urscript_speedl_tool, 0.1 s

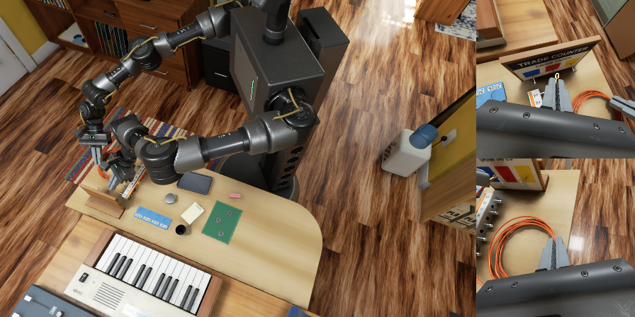R -538 1033 567, 0 73 -69, -100 0 1, 4. L -435 980 436, -51 76 -40, -62 0 78, 4. Base. Camera 1054, 3 87 50, 100 -3 0

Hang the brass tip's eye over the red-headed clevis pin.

speedl(in_tool([0.000, 0.000, 0.000, 0.00, 0.00, 0.00]), a=5) # right
rq_move(254) # right
speedl(in_tool([-0.016, 0.000, 0.015, 0.00, 0.00, 0.00]), a=5) # left
rq_move(255) # left
set_base([0.000, 0.000, 0.00])
